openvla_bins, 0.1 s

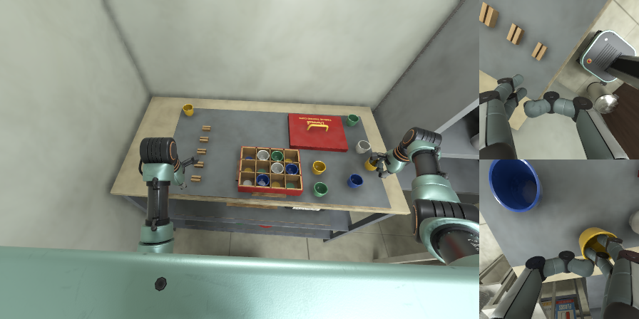R 565 63 809, 0 52 85, 21 -83 51, 14, tips 0 26 101, 12 66 146, -12 49 147. L -200 87 697, 0 46 89, 46 78 -41, 17, tips 0 -27 101, 12 -62 146, -12 -59 147. Base. Camera 1639, 0 -52 -85

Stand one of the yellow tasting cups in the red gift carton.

128 128 128 128 128 128 32 128 127 127 128 129 128 128 128 128 128 128 128 128 128 128 36 128 128 127 128 128 128 128 128 128 128 128 128
